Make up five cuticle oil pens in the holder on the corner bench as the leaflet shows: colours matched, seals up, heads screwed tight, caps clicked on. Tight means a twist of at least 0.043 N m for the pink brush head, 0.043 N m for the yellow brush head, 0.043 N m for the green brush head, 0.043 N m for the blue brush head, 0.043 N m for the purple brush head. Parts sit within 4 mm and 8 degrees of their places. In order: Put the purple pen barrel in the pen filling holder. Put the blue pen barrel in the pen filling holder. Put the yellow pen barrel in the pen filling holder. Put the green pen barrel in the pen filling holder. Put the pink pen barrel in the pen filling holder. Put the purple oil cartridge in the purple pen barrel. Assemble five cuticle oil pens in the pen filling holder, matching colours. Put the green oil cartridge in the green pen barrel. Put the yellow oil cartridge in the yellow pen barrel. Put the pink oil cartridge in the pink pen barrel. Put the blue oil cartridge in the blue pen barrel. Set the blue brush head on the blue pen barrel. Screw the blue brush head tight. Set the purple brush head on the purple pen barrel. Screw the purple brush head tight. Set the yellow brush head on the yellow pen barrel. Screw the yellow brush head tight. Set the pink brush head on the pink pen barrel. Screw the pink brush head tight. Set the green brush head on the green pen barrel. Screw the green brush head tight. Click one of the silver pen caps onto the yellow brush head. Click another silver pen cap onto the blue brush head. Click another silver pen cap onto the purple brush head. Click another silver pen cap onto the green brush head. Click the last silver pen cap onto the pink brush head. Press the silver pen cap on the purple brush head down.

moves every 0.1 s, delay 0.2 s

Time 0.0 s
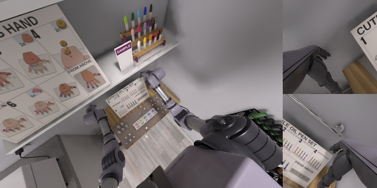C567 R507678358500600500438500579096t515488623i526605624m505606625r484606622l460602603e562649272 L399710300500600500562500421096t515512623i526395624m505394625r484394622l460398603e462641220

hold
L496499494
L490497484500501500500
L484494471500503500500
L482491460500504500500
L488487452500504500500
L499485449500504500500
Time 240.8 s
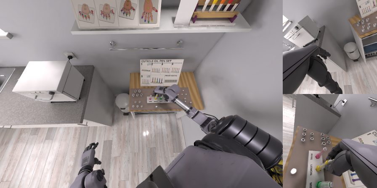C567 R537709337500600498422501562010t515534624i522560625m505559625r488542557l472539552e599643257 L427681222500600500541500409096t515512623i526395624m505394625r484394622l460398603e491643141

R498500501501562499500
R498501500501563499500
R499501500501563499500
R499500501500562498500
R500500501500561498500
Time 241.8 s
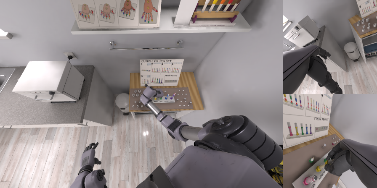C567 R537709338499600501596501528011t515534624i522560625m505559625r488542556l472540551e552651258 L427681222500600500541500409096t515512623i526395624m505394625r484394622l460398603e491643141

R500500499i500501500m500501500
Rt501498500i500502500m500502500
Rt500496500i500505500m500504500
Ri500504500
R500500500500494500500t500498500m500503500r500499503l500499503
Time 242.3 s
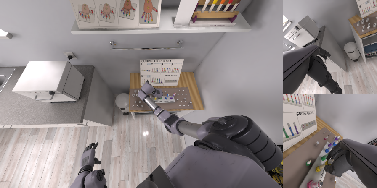C567 R537709338500600500600500503016t515531624i522562625m505562625r488542556l472540551e548649265 L427681222500600500541500409096t515512623i526395624m505394625r484394622l460398603e491643141

R500500500500480500500t500499500r500498506l501498505
R500501499500464500500r500498507l501498506
R500501498500450500500m500501500r500499506l500499505
R500500499500442500500r500500504
R501500499500438500500l500500502
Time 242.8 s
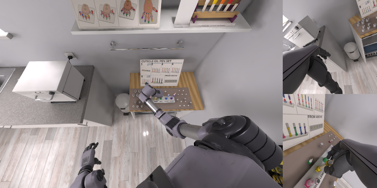C567 R537709338500600500595500530023t515528624i522566625m505566625r489540561l473538556e552650259 L427681222500600500541500409096t515512623i526395624m505394625r484394622l460398603e491643141

R501499500501437500500
R501499500501437501500r500500501
R500499500501438501500
R500499500500439501500
R501499500500438501500
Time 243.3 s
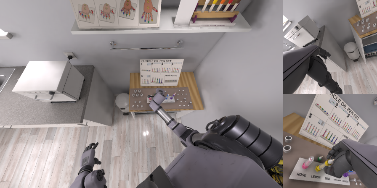C567 R537709337501600499517501599024t515528624i522566625m505566625r489540566l473538559e574651243 L427681221500600500541500409096t515512623i526395624m505394625r484394622l460398603e491643141

R501498500500439502500
R501498500500440502500
R500499501499440502500
R500499501499441501500
R500498501499441501500
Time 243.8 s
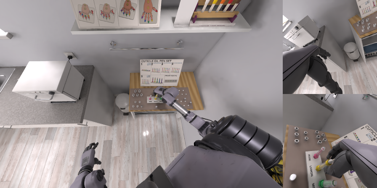C567 R537709337502600500420501560024t515528624i522566625m505566625r489540566l473538559e599643257 L427681222500600500541500409096t515512623i526395624m505394625r484394622l460398603e491643141

R500498500499439501500
R499498501498438501500
R499498501498441500500t500502500i500499500m500498500
R499498500498448500500t500504500i500496500m500495500
R499498500499460500500t500504500
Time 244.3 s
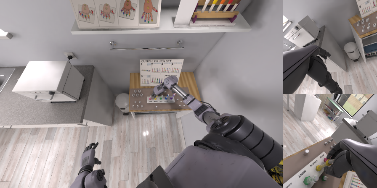C567 R538709337501600501410501456024t515528624i522566625m505566625r489540566l473538559e591639281 L427681222500600500541500409096t515512623i526395624m505394625r484394622l460398603e491643142

R499499500499477500500t500504500i500496500m500495500
R500500500499491499500t500504500i500496500m500495500
Ri500495500m500495500
Rt501500500i500499500m500499500
Rt501507498i500498499m500498499r500500499
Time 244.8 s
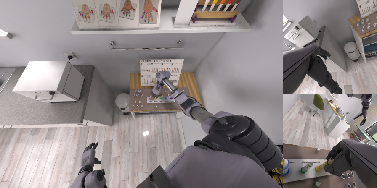C567 R537709338499600500450500414014t515532624i522561625m505560625r489540566l473538559e574640289 L427681222500600500541500409096t515512623i526395624m505394625r484394622l460398603e491643142

R500500500500502500500t502513496i500496498m500496497r500500497l500500497
R500500500500507500500t501517494i499493497m500493496
R500500500500519500500t501515495m500493497r500500497
R500500500500532500500r500500497l500500498
R501500499500547500500i499492498l500500498
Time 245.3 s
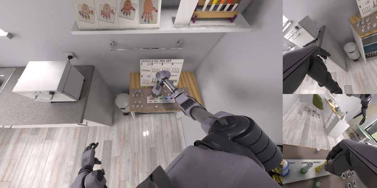C567 R537709337500600500446500416011t515534624i522560625m505559625r489540564l473538557e575640288 L427681222500600500541500409096t515512623i526395624m505394625r484394622l460398603e491643141

R501500499500557500500m500493497r500500497l500500498
R500500499500562501500l500501498
R499501499501561501500r500501497l500501498
R499501499501561501500
R499500498501559501500r500501498l500501498
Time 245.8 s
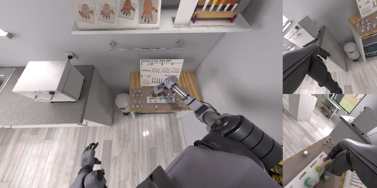C567 R538709337502600499401501484011t514534624i522560625m505559625r489540559l473538554e597639276 L427681222500600500541500409096t515512623i526395624m505394625r484394622l460398603e491643141

R499500499502558501500
R499500500502558500500r500501498
R499500499501561500500
R499501500501562499500
R498501500501561499500
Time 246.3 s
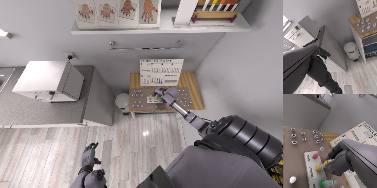C567 R537709337500600499439501580011t514534624i522560625m505559625r488542557l472540551e595645252 L427681222500600500541500409096t515512623i526395624m505394625r484394622l460398603e491643141

R498501500501562499500
R499500500501562498500
R499500501500562498500
R499500501500562499500
R500500501500560499500t502511497i500494498m500495498
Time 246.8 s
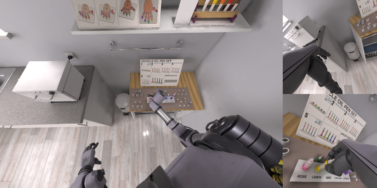C567 R537709337499600500545501589010t514534624i522560625m505559625r488542555l472540551e567652245 L427681222500600500541500409096t515512623i526395624m505394625r484394622l460398603e491643142

R500500500499552499500t501504499i500498499m500498499
R500500500499541499500t500499500i500501500m500501500
R500500499499524498500
Ri500501500m500501500
R500500499499502500500t500500499i500501500m500501500
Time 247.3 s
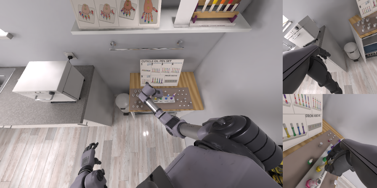C567 R537709338499600501599501512013t515533624i522561625m505560625r488542555l472540551e550650263 L427681222500600500541500409096t515512623i526395624m505394625r484394622l460398603e491643141

Rt500498500i500503500m500503500
R500500501t500495500i501505500m500505500r500499503l500499502
Rr500499505l500499504
Ri500502500m500503500r500499506l501498505
R500500500500498500500t501499500r500499506l500499505
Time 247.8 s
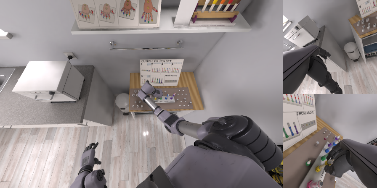C567 R537709338500600500600500503019t514530624i522564625m505563625r488542556l472539552e548649265 L427681222500600500541500409096t515512623i526395624m505394625r484394622l460398603e491643141

R500500500500486500500r500499505l500499504
R500500499500470500500r500499504
R500501498500455500500
R500501499500444500500l500500501
R501500499501439500500
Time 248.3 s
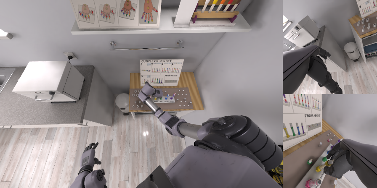C567 R536713340500600500597500523024t515527624i522567625m505566625r489540565l473537559e549654263 L425685224500600500540500409096t515512623i526395624m505394625r484394622l460398603e489647144

R501499499501438500500
R501499499501439501500
R500499500501438501500
R501499500501438501500
R501499500500439501500
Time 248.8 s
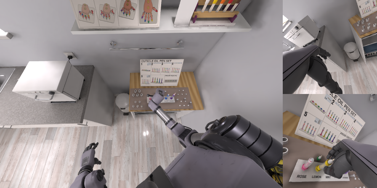C567 R537709337501600499526501597024t515527624i522567625m505566625r489540566l473537560e571651244 L427681222500600500541500409096t515512623i526395624m505394625r484394622l460398603e491643141

R501499500500439501500
R500498501500440501500
R500498501499441502500
R500498501499441502500
R500498501499440501500
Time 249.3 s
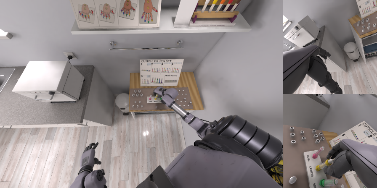C567 R537709337502600500426501567024t515527624i522567625m505566625r489540566l473537560e597644255 L427681222500600500541500409096t515512623i526395624m505394625r484394622l460398603e491643141

R499499500499440501500
R499498501498439501500
R500498501498438500500
R499498501498445500500t500503500i500496500m500496500
R499499499498455500500t500504500i500495500
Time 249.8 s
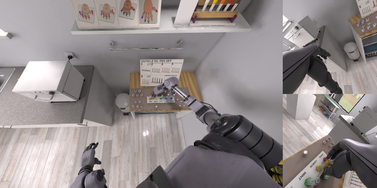C567 R538709337501600501407501464024t515527624i522566625m505566625r489540566l473537560e593639279 L427681222500600500541500409096t515512623i526395624m505394625r484394622l460398603e491643142

R499499499499470500500i500495500m500496500
R499499500499487499500t500503500i500495500m500495500
Rt500503500i500495500
Rt500503500i499495500m500495500
R500500500500500500500t500499500i500500499m500495500
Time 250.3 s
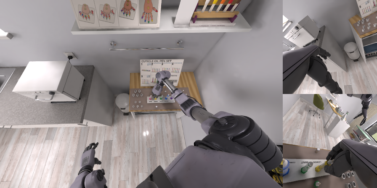C567 R537709337500600500449500414015t515531624i522561625m505561625r489540566l473537560e574640288 L427681222500600500541500409096t515512623i526395624m505394625r484394622l460398603e491643142

Rt500501500i500497499m500499500
R501500500500501500500t501508498i500495499m500498499r500500499l500500499
R501500500500503500500t501514496i499493498m500497497r500500497l500500497
R500500500500513500500
R500500500500527500500t501512497i499493498m500495498r500500497l500500497
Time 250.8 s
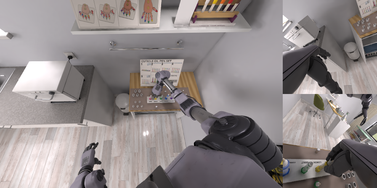C567 R537709338500600500449500414013t515530625i521558626m505557626r489540566l473537559e574640289 L427681222500600500541500409096t515512623i526395624m505394625r484394622l460398603e491643141

R501501499500542500500t502513497i499492498r500500497l500500498
R501501499500554500500t502514496i499491497m500494498l500500498
R500501499500560501500t503516495i499490497m500493497r500500497l500500498
R500501499501561501500r500501497l500501498
R500501499501561501500l500501498
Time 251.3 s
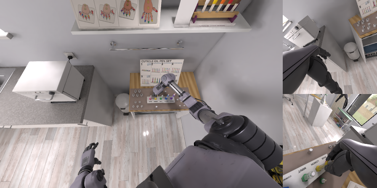C567 R538709338501600500410501455011t514532624i521558626m505558625r489540561l473537555e590639281 L427681222500600500541500409096t515512623i526395624m505394625r484394622l460398603e491643141

R499501498501561501500i499490496r500501498l500501498
R499501499501558501500
R499501499501558501500
R499501499501560500500r500501499l500501499
R499501499501561499500
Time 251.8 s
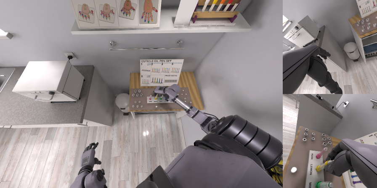C567 R537709337500600498419501558010t515532624i521558626m505557625r488541557l473539552e599642258 L427681222500600500541500409096t515512623i526395624m505394625r484394622l460398603e491643141

R498501500501562499500
R498501500501561498500
R499501500501562498500
R499501500501561498500
R500501500500563499500
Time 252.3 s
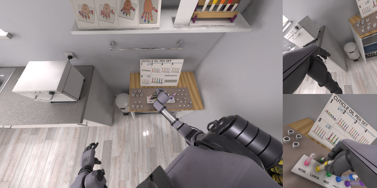C567 R537709337499600499516501599010t515532624i521558626m505557625r488542556l472539551e575651243 L427681222500600500541500409096t515512623i526395624m505394625r484394622l460398603e491643142

R499501500500562499500
R499500500499557499500t501508498i500495499m500497499
R499500500499547499500t500501500i500500501m500500501
R500500499499531498500t500499500i500501500m500501500
R500501499499515499500
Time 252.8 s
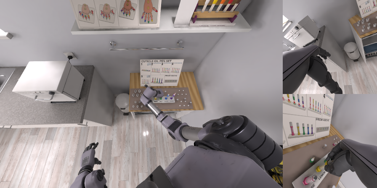C567 R537709338499600501595501531011t515532624i521558626m505557625r488542556l472539551e552651258 L427681222500600500541500409096t515512623i526395624m505394625r484394622l460398603e491643141

R500501499t500499500i500501499m500501499
hold
Rt501495500i501505500m500506500
Rt501495500i501508500m500507500r500499504l500499504
R500500500500498500500t500497500i501506500r500498506l501498505
